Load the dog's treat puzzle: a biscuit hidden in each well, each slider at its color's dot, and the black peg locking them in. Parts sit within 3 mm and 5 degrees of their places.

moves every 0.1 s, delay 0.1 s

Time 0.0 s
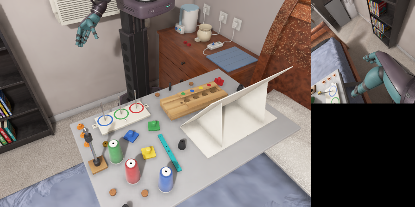C543 R416623498510562422409538518096t515488623i521606624m504606625r487607622l472604602e455502562

hold
Rm500498500
Ri498500500m500481499r500489501l500498501
Ri496500500m500456485r500458494l502476507
Ri495500500m502445462r502437467l506446496
Rm502459456r503450448l507439468
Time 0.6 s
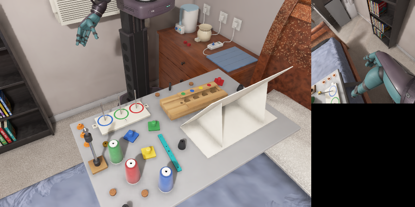C543 R416623498510562422409538518080t515488623i517606624m504561609r488562613l474576609e455502562

Ri498500500m502483469l505462455
Rl501489465
Rm500499494l500500486
Rm500500496r500500495l501500495
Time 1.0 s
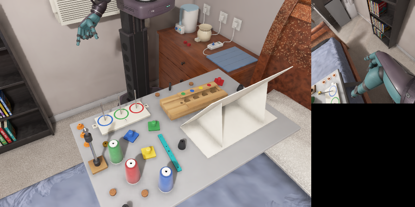C543 R416623498510562422409538518072t515488623i515605624m506544577r490540571l478538563e455502562

Rl501501496 B501497500
Rr500501497l500501497 B502490500
R500500500 B504480500
B505468500
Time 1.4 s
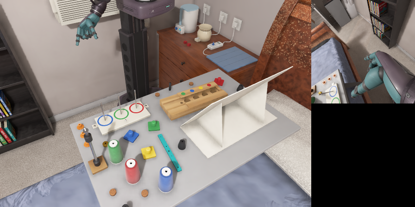C543 R414623496510562422409538518072t515488623i515605624m506544575r490540566l479539560e453502559

B507458500
B509450500
B511443500
B512437500
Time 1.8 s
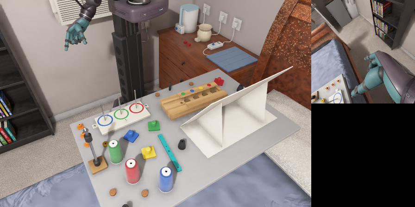C543 R401623480510562422409538518072t515488623i515605624m506544575r490540566l479539560e440502544

B512433500
B513430499
B513429499
B513429500
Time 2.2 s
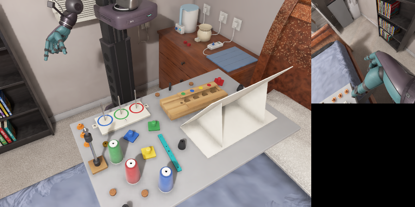C543 R383623457510562422409538518072t515488623i515605624m506544575r490540566l479539560e423502521

B512432500
B512436500
B511441500
B510448500
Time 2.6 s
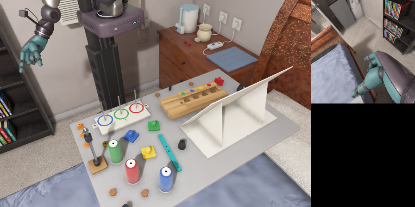C543 R367624436510562422409538518072t515488623i515605624m506544575r490540566l479539560e406502500

B508456500
B506466500
B504476500
B502486500
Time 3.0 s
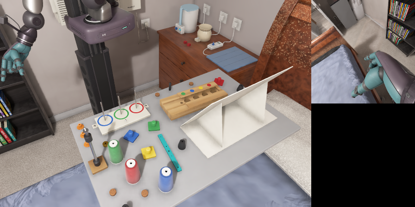C543 R357624424510562422409538518072t515488623i515605624m506544575r490540566l479539560e397501488

hold
hold
hold
hold
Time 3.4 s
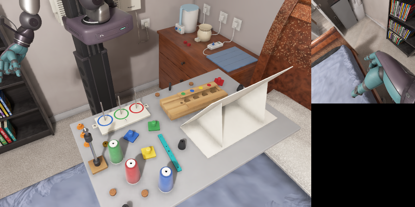C543 R357623423510562422409538518072t515488623i515605624m506544575r490540566l479539560e396502487

hold
hold
hold
hold
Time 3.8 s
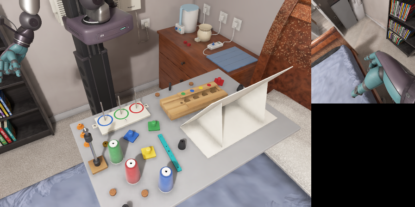C543 R356623423510562422409538518072t515488623i515605624m506544575r490540566l479539560e396502487

R501501501
R500505500e500506500
R500513500e500513500
R500521500e500521500
R501529501e498528498
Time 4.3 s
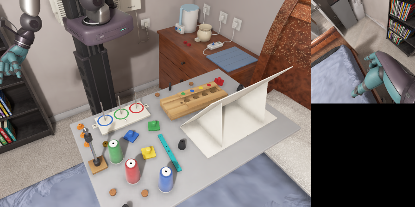C543 R356627423510562422409538518072t515488623i515605624m506544575r490540566l479539560e395505487

R501533501e496531496
R501533501e496531497
R500530500e498529499
R500527500e500528500
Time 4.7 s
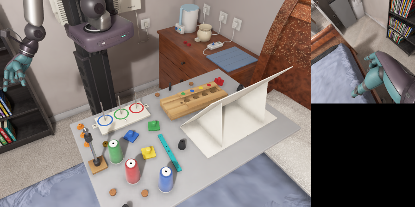C543 R356637423510562422409538518072t515488623i515605624m506544575r490540566l479539560e394515486

R500526500e501527500
R501526501e501527500
R501526501e501527501
R500528501e500528500
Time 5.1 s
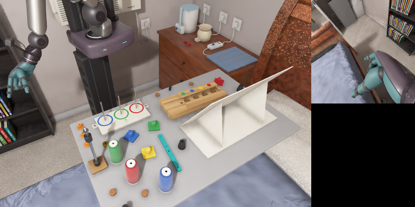C543 R356646423510562422409538518072t515488623i515605624m506544575r490540566l479539560e394524486

R500527500e500528501
R500528500e500529500
R500526500e502527502
R501521501e506524505
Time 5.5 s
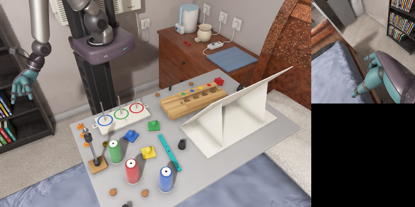C543 R356655423510562422409538518072t515488623i515605624m506544575r490540566l479539560e394533486

R501513501
hold
hold
hold
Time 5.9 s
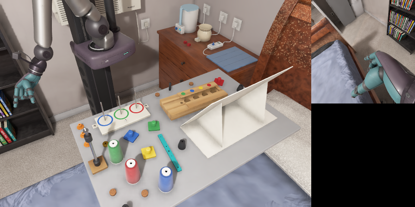C543 R356658423510562422409538518072t515488623i515605624m506544575r490540566l479539560e396536487

R505500498501499501500t500508502i500493502
R512499496502497501500t500512501i500489501
R526497493505493503500t500512501i500488501
R539495490507489504500t500511500i500488500
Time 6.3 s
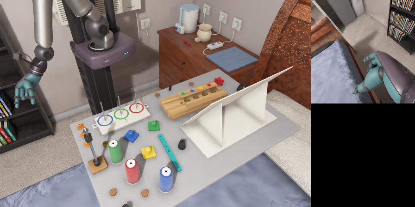C543 R359658422512563424409537517055t515499625i516594625m506544575r490540566l479539560e398536486

R554493486508486506500t500511500i500488500
R563491485508484507500t500511500i500488500
R567490485508483508500t500511500i500488500
R568490487507482508500t500510500i500495500
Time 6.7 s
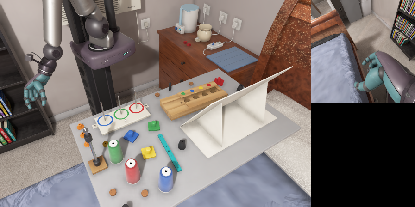C543 R378656418519571432404529504035t515512625i516579625m506544575r490540566l479539560e412533484

R569489489506482508500t500508500i500495500
R570489491505482508500t500501499i500495499m500500499r500500499
R571488494504482508500t501512498i501483497m500500497r500500497l500500498
R571487497503483508500t500503500i500496500m500500499r500500499l501500500
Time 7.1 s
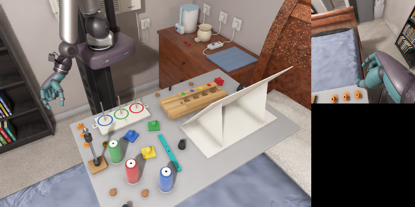C543 R400653414524577441403520487022t515520624i516570624m506544573r490541565l478539559e427530487

R571487502502484507500t501513498i501490498m500500498r500500498l500500499
R571486506501485507500t499496501i499508502m500500502r500500502l500500501
R570485511500486507500i499507501
R569485516500487507500
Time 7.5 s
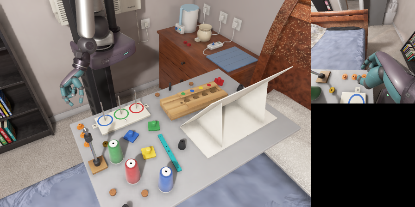C543 R423648415527580447405513470019t515523624i516571625m506544574r490540566l478539559e434528495

R567486522500488506500
R565486528500490505500
R562488534500492505500t500499500
R559489540500494504500
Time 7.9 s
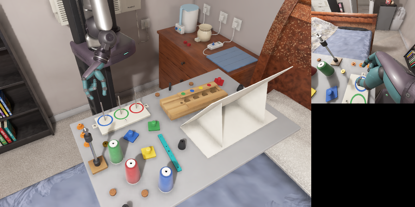C543 R445644423528582450409506459023t515520625i515574625m506544574r490540566l478539559e435527503

R555493546501496503500
R552497550501497502500
R548503553
R546508555501499500500
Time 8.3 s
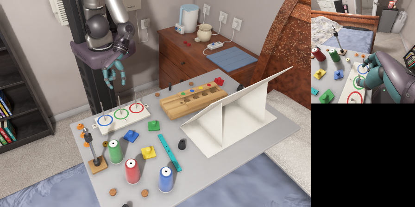C543 R463642438527583451410503456024t515520625i515574625m506544574r490540566l478539559e435526506

R543515555501498500500
R542522553501497499500
R541530549499495498500
R540538545498492497500
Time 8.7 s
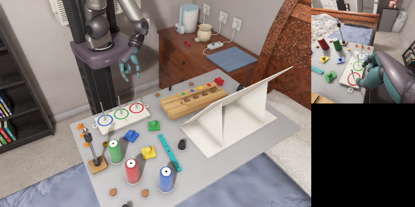C543 R477648455529583452412504453024t515520625i515574625m506544574r490540566l478539559e446529502

R539545539496489497500
R539549533495486497500
R537551525493484497500e582546490
R534549519493483497500
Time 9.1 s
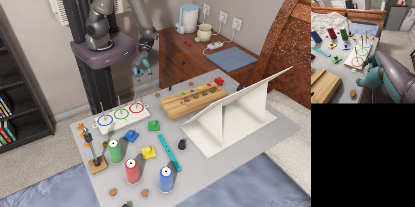C543 R490663467537580452419503442024t515520625i515574625m506544574r490540566l478539559e471540497

R527543512493484497500
R521535508494487497500
R514525504496490498500
R509516503497493498500
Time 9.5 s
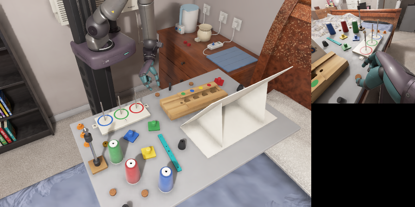C543 R499676470546575453429500430024t515520625i515574625m506544574r490540566l478539559e489554497

R505508501
hold
hold
hold
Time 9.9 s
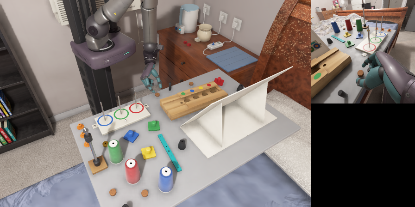C543 R501678470549574454431500427024t515520625i515574625m506544574r490540566l478539559e492557498

hold
hold
R498499500
R497499500
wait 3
R498503497t500501500
R498508494t500506499i500495499m500500499r500500499
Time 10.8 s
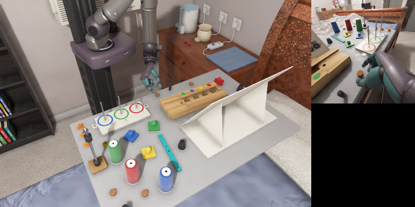C543 R500678470549574454431500427024t515520625i515574625m506544574r490540566l478539559e492557498

R498512492t500503500i500497500m500499500
R500514492t500504499i500496499m500500499
R501513494t500503500i500497500m500500501
R502512496t500503500i500497500r500500501
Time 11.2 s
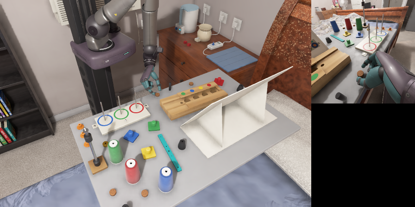C543 R500682468549574454431500427017t515524624i515570625m506543574r490540566l478539559e495561496

R501508497t500503501m500500501
Rt500503500i500497500
Rt499503500i500497500
Rt498504500i499497500
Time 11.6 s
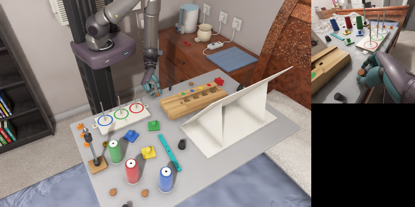C543 R501684467549574454431500427013t517528624i516567625m506543574r490540566l478539559e496562496

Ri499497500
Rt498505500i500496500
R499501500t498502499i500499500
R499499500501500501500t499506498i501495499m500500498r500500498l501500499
